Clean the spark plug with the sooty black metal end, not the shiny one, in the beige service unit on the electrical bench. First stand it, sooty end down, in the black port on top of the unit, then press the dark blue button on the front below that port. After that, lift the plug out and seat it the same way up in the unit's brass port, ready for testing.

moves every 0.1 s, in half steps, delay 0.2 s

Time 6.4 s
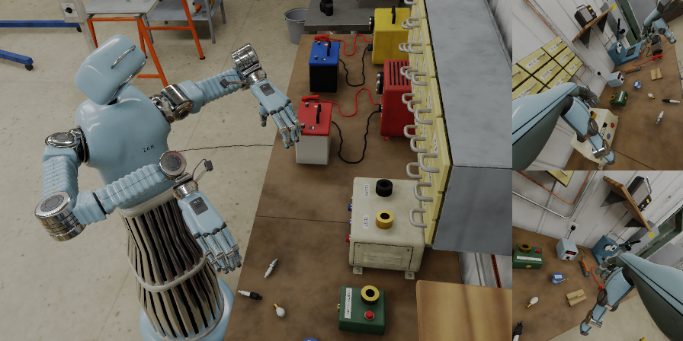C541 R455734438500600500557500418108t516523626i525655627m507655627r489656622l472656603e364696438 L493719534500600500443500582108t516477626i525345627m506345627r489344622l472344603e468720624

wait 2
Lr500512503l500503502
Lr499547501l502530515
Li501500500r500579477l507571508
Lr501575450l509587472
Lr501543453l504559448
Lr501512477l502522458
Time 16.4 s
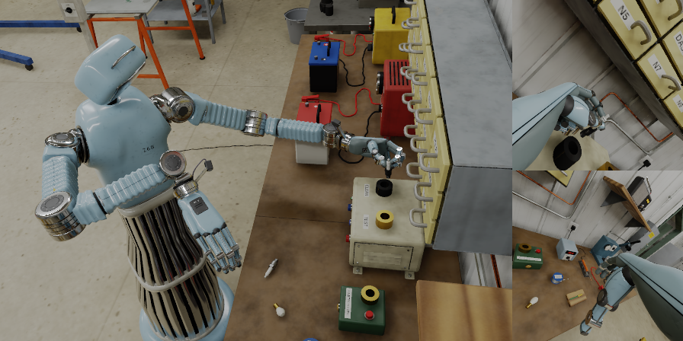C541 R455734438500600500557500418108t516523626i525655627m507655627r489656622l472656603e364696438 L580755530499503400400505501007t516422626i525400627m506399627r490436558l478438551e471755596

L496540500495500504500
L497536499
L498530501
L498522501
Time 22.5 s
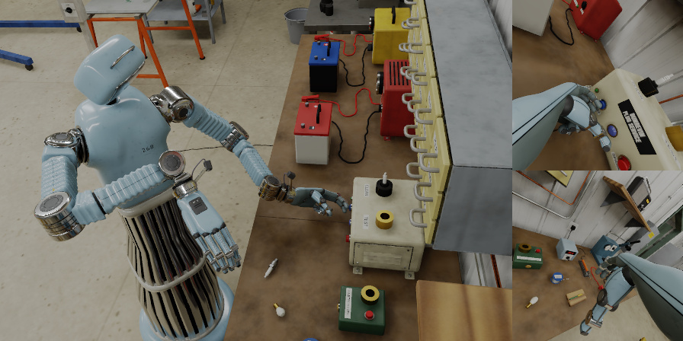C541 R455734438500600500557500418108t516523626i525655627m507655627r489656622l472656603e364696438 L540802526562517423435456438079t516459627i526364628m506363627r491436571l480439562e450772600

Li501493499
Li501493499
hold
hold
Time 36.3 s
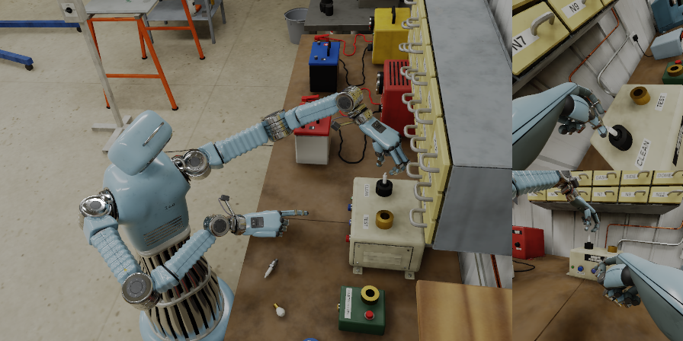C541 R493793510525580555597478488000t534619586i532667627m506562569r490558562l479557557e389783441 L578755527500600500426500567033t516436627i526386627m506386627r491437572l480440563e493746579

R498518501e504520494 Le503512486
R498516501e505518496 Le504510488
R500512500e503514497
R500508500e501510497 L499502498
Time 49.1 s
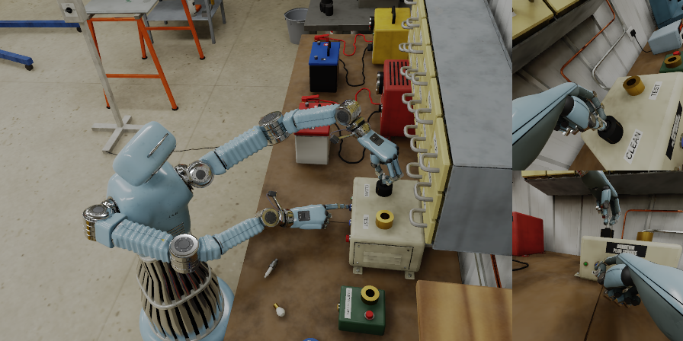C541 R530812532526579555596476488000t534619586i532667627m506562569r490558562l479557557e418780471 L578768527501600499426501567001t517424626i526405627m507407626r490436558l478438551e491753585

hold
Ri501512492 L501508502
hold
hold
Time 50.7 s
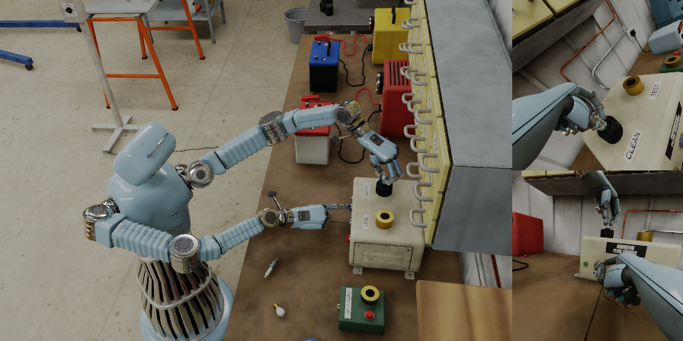C541 R531812531526579555596476488000t534619586i532667627m506562569r490558562l479557557e418780471 L578768527501600499426501567001t516423626i525405627m506407626r490436558l478438551e491753585

hold
hold
hold
L497508508495502493500
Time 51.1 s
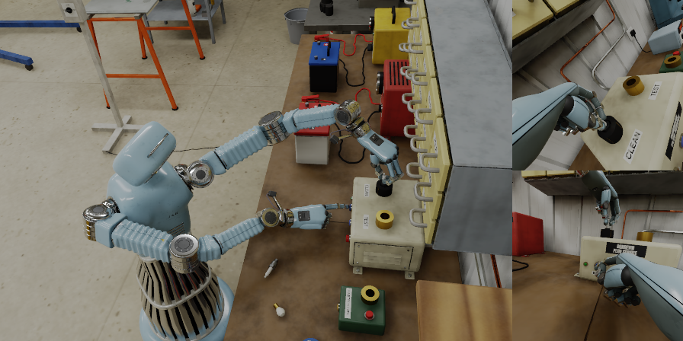C541 R531812531526579555596476488000t534619586i532667627m506562569r490558562l479557557e418780471 L578768527501600499426501567001t516423626i525405627m506407626r490436558l478438551e491753585

L489506504491504487500e442418544
L488508507489500487500e438410528
L495508510489496494500e460444513
L497508510t500492497i498511496
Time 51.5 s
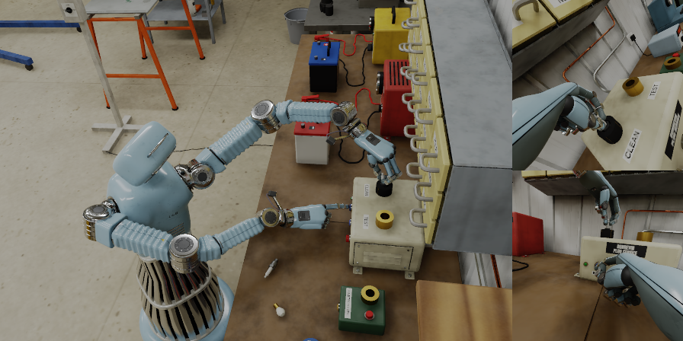C541 R531812532526579555596476488000t534619586i532667627m506562569r490558562l479557557e418780471 L577768528508600494428510568000t517423626i525405627m506407626r490436558l478438551e485744590

hold
L500508504
hold
hold
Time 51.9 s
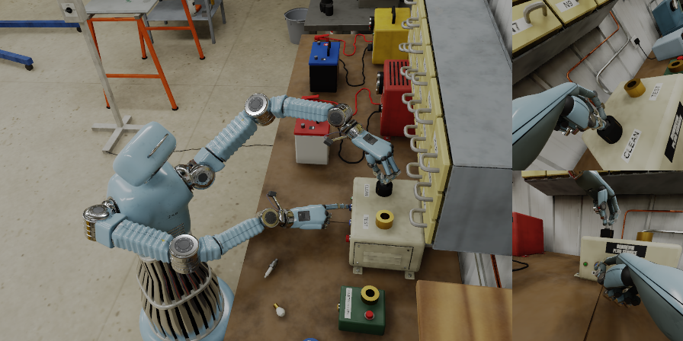C541 R531812531526579555596476488000t534619586i532667627m506562569r490558562l479557557e418780471 L577768528510599490427514567000t516422625i527406627m506408626r490436558l478438551e480737591

Lt501492496i497507498m500505498
hold
Ri501513491
hold
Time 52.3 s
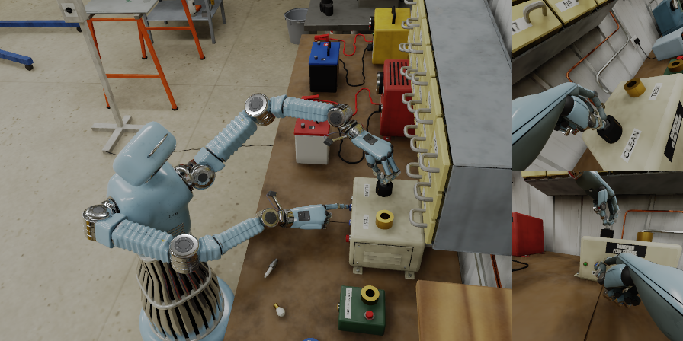C541 R531812531526579555596476488000t534619586i532667627m506562569r490558562l479557557e418780471 L577768528510599491427514567000t516421625i527406626m506408626r490436558l478438551e480737592

hold
Ri501512491
hold
hold
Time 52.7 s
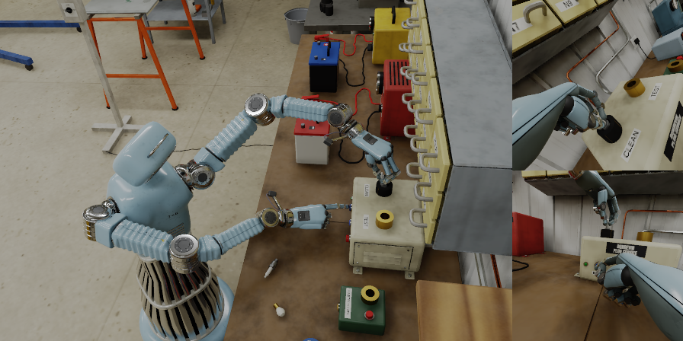C541 R530812532526579555596476488000t534619586i532667627m506562569r490558562l479557557e418780471 L577768529510599491427514567000t517421625i527405626m506407626r490436558l478438551e480737592

hold
Ri501512492
hold
hold
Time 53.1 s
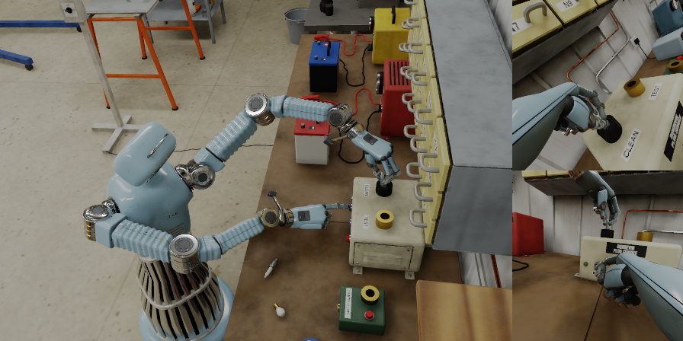C541 R531812532526579555596476488000t534619586i532667627m506562569r490558562l479557557e418780471 L577768529510599491427514567000t517421625i527405626m506407626r490436558l478438551e480737592

hold
hold
hold
Ri502512492
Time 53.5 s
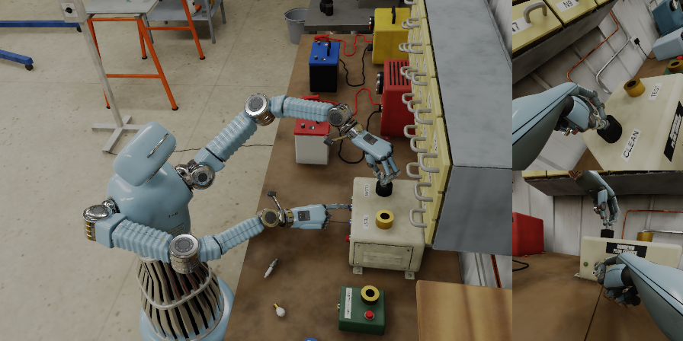C541 R530812532526579555596476488000t534619586i531667627m506562569r490558562l479557557e418780471 L577768529510599491427514567000t517421625i527405626m506407626r490436558l478438551e480737592

hold
hold
Ri502512491
hold
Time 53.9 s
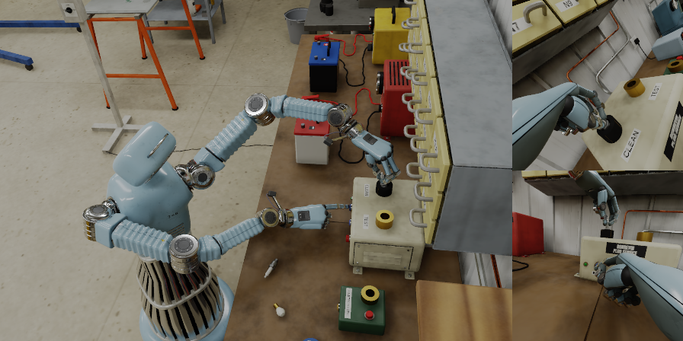C541 R530812531526579555596476488000t534619586i532667628m506562569r490558562l479557557e418780471 L577768529510599491427514567000t517421625i527405626m506407626r490436558l478438551e480737592

hold
Ri502513490
hold
hold
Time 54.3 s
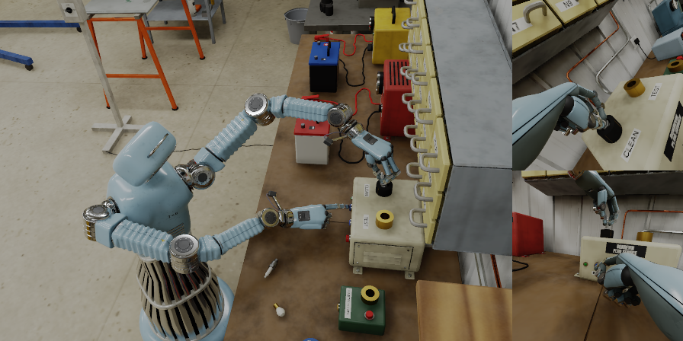C541 R531812531526579555596476488000t534619586i532667628m506562569r490558562l479557557e418780471 L577768529510599491427514567000t517421625i527405626m506407626r490436558l478438551e480737592

Ri501512491
hold
Ri501512491
hold
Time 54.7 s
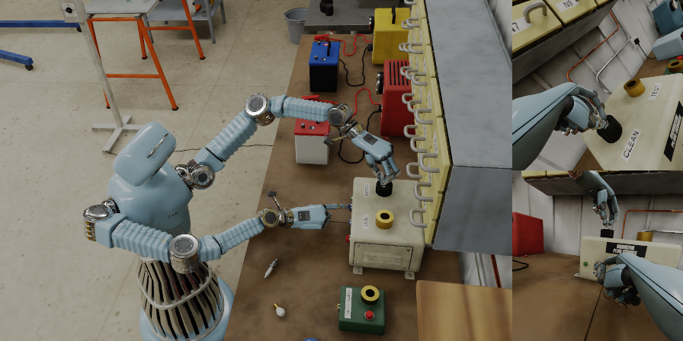C541 R531812532526579555596476488000t534619586i532667627m506562569r490558562l479557557e418780471 L577768529510599491427514567000t517421625i527405626m506407626r490436558l478438551e480737592

hold
hold
Ri501511492
hold
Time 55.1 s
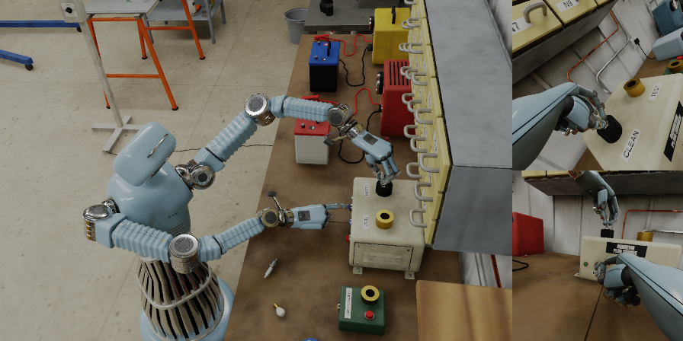C541 R531812532526579555596476488000t534619586i532667626m506562569r490558562l479557557e418780471 L577768529510599491427514567000t517421625i527405626m506407626r490436558l478438551e480737592

Ri501511493
Ri501510494
hold
Ri501511493
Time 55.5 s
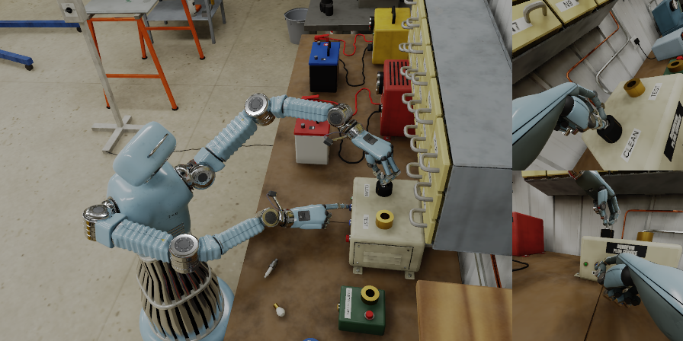C541 R531812532526579555596476488000t534619586i532667626m506562569r490558562l479557557e418780471 L577768529510599491427514567000t517421625i527405626m506407626r490436558l478438551e480737592

hold
hold
hold
hold
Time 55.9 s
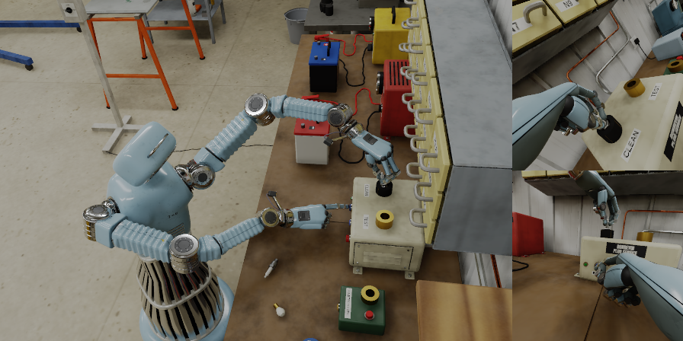C541 R531812532526579555596476488000t534619586i532667627m506562569r490558562l479557557e418780471 L577768529510599491427514567000t517421625i527405626m506407626r490436558l478438551e480737592

hold
Ri502511492
hold
hold
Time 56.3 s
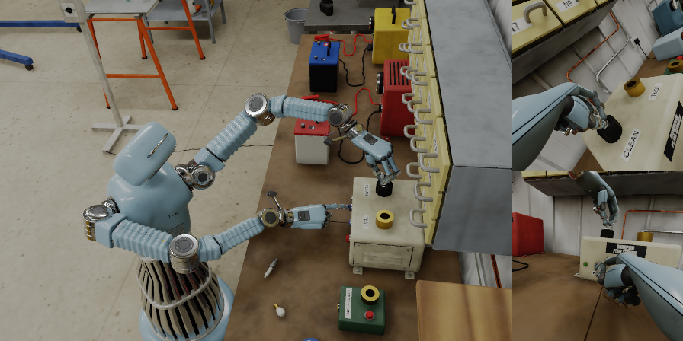C541 R531812532526579555596476488000t534619586i532667627m506562569r490558562l479557557e418780471 L577768529510599491427514567000t517421625i527405626m506407626r490436558l478438551e480737592

R489496498 L503502490508502505500
R474496499e490498474 L507498491513502510500e540552482
R467498498e487498471 L509496501511502511500e556590478
R460496496i500505496e483512466 L511492502511498511500
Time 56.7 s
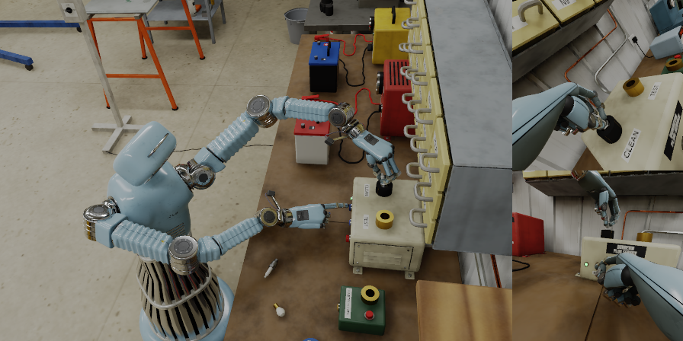C541 R529811532527579555596476488000t534619586i533672623m506562569r490558562l479557557e418781470 L577768528507600494427509568000t517421625i527406626m506408626r490436558l478438551e481739591

R437488486i499494504 L507476497507496508500
R414478467i498490507 L502454495
R406470451 L493430494
R411468442i499495504 L491424482
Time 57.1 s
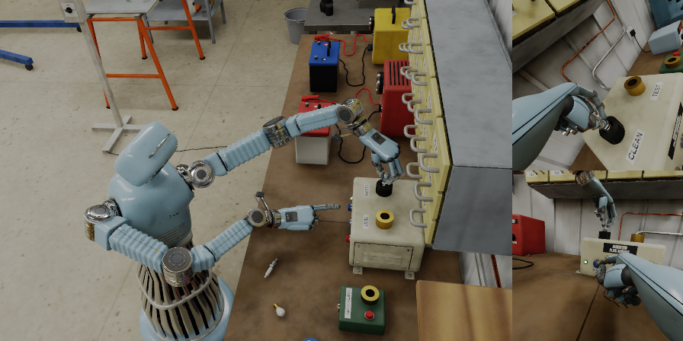C541 R518810529527579555596476487000t534619586i533674622m506562569r490558562l479557557e413783461 L579766528500600500426500567000t517421625i527405627m506409626r490436558l478438551e493756582

R419472439 L490446452499500498500
R424472441 L486474424499500496500
R436476450 L483492410498500494500
R450480464 L483498410
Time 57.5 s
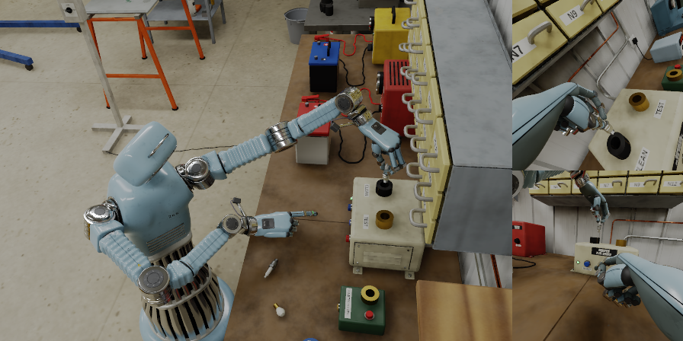C541 R499804517528579555596475487000t534619586i532667627m506562569r490558562l479557557e400781443 L577753521500600499426501567000t517421625i527405627m506409626r490436558l478438551e496752570

R471490481 L483502417497500499500
R489496494 L484500425497500497500
L487500439t500494498i497507499
L490500452t500493497i497508498
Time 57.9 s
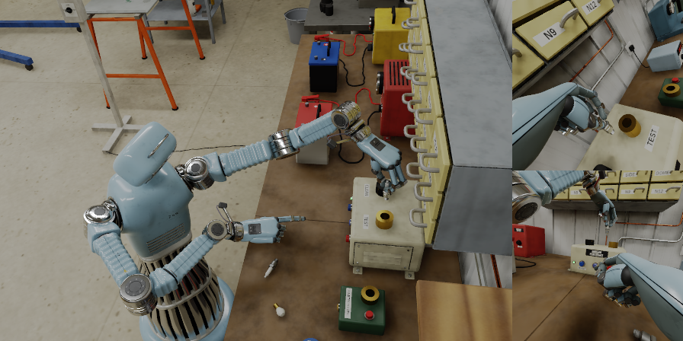C541 R491800510527579555596476487000t534619586i532667627m506562569r490558562l479557557e390778435 L573753501502600498426503567000t517421625i527405627m506409626r490436558l478438551e498754562

L494498472497500499500t500494498i498507498m500503499
L497498493t500495498i498506498m500502499
hold
hold
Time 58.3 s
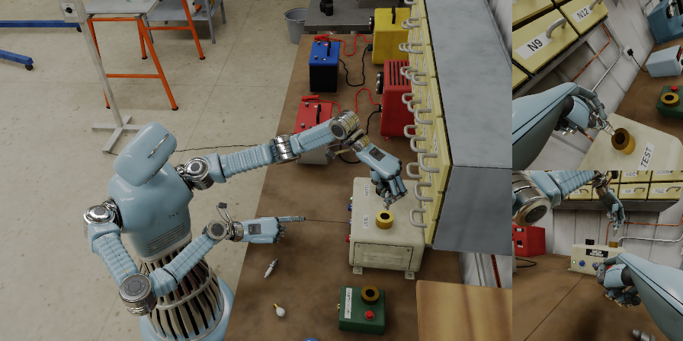C541 R491800510527579555596476488000t534619586i532667627m506562569r490558562l479557557e389778435 L572753493504600497426505567000t517422625i526405627m506409626r490436558l478438551e499755557

hold
hold
L497498499
R497498499
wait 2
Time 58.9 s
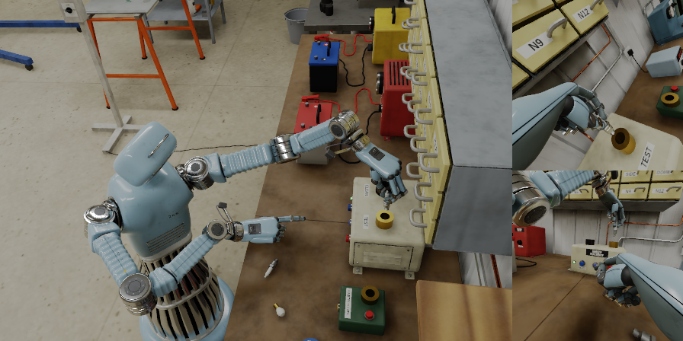C541 R491800510527579555596476488000t534619586i532667627m506562569r490558562l479557557e389778435 L572753493504600497426505567000t517422625i526405627m506409626r490436558l478438551e499755558

hold
L496516501498500501500
L497534503497500503500
R500500500 L500542504495500504500
L499538503
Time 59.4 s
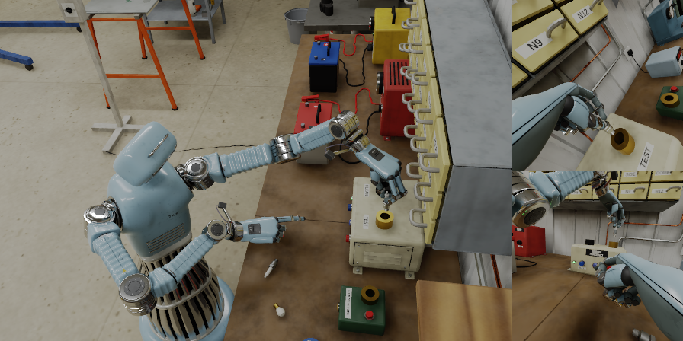C541 R491800510527579555596476488000t534619586i532667627m506562569r490558562l479557557e389778435 L571754493504600496426505567000t517422625i526405627m506409626r490436558l478438551e499756559

L498534501
L498528501
L498522501
L498516501
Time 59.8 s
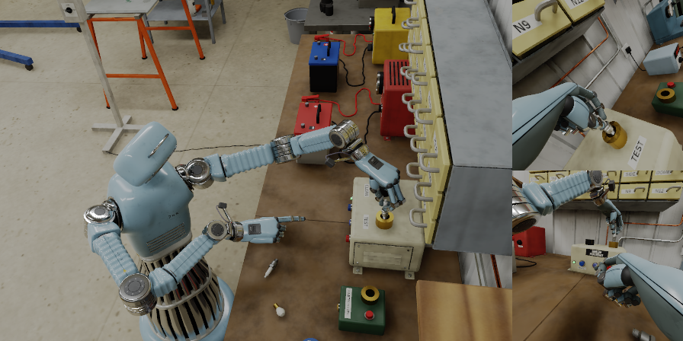C541 R491800510527579555596476488000t534619586i532667627m506562569r490558562l479557557e389778435 L572763493502600494426506567000t517422625i526405627m506409626r490436558l478438551e499761564

L498516501
L500514500
L500508500
hold
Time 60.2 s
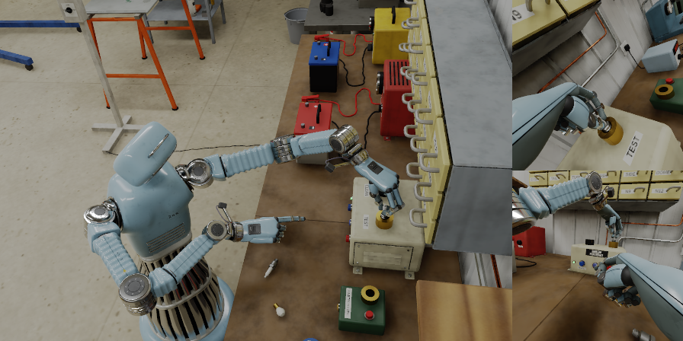C541 R491800510527579555596476488000t534619586i532667627m506562569r490558562l479557557e389778435 L571768493502600494426506567000t517422625i526405627m506409626r490436558l478438551e499763567

Lt500493497i498507498m500503499
Lt501492497i498508498m500504499
Lt501494497i498506498m500503499
L498504501t500498500i499502500m500501500
L498502501t500501500i500499500m500499500
Lt500503502i500497500m500497500
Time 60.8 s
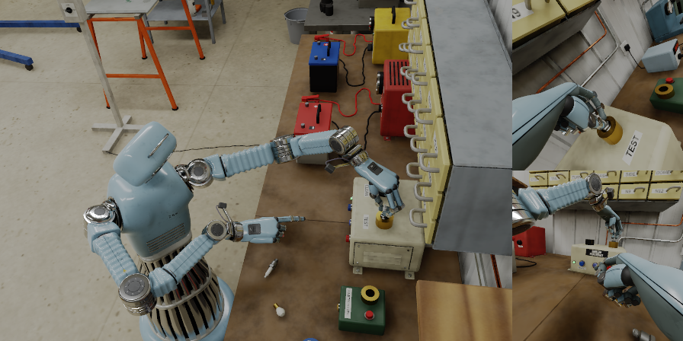C541 R491800510527579555596476488000t534619586i532667627m506562569r490558562l479557557e389778435 L572768493502600493426506567000t517422625i526405627m506409626r490436558l478438551e499764567

L500498500t499507501i500495500m500495500
L499482498t499521501i499479499m500477501r500501506l501501505
L498460501t500520501i500472499m500466500r500501505l501501504
L492440507t500516501i499479499m500475500r500501509l501501508
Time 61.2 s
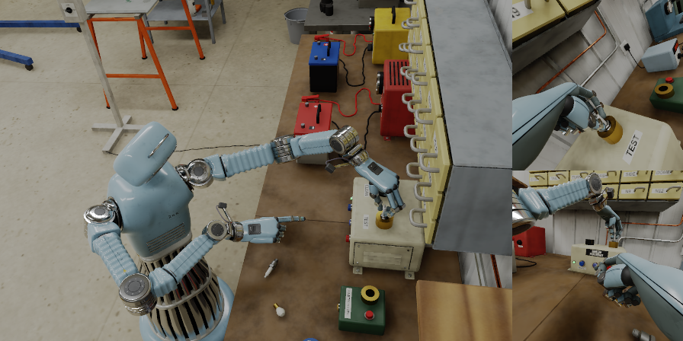C541 R491800510527579555596476488000t534619586i532667627m506562569r490558562l479557557e389778435 L572767493502600494426505567016t516430627i526396628m506400626r491436559l478438552e499763566

L487432516t500505501i500493500m500490500l501500504
L474444538m500500501r500499505l501499504
L460464558m500502501r500500503l501500502
L455480567i500501500r500500503l501500502
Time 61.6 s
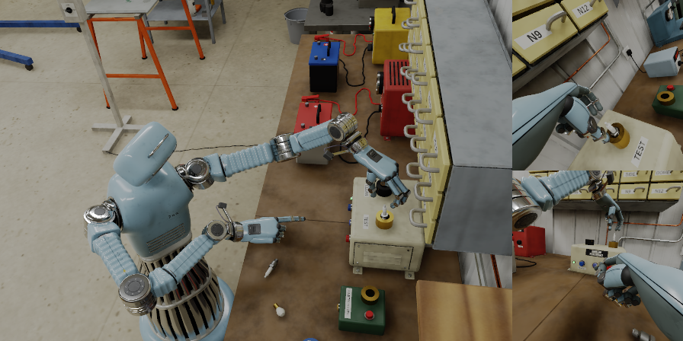C541 R491800510527579555596476488000t534619586i532667627m506562569r490558562l479557557e389778435 L570755495502600494426506567054t515447631i526376627m506376627r491437567l479439559e499759563

L456486564l501500502
L463490553r500500502l501500502
L468492540e468474557
L478496521
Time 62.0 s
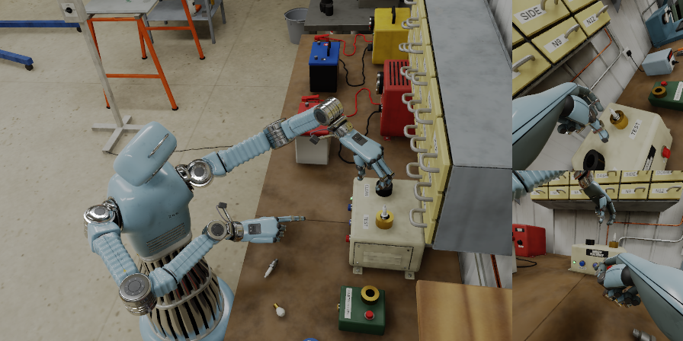C541 R491800510527579555596476488000t534619586i532667627m506562569r490558562l479557557e389778435 L561751510503600494426506567050t516444628i526377627m506378627r491437570l479439561e494755579

hold
R500500500 L498500501
hold
hold
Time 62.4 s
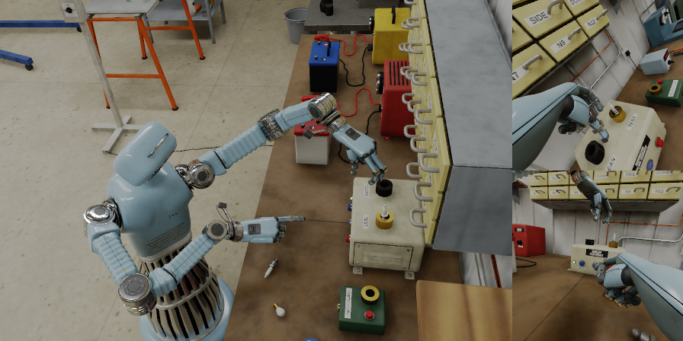C541 R491800510527579555596476488000t534619586i532667627m506562569r490558562l479557557e389778435 L558750513502600494426506567050t516444628i526377627m506378627r491437571l479439562e490751587

hold
hold
R498500501 L500500504
hold
hold
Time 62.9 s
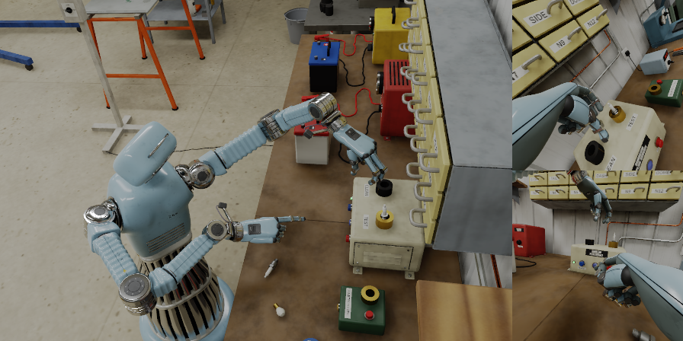C541 R491800510527579555596476487000t534619586i532667627m506562569r490558562l479557557e389778435 L558750513502600494426506567050t516444628i526377627m506378627r491437571l479439562e490751586

hold
hold
hold
hold
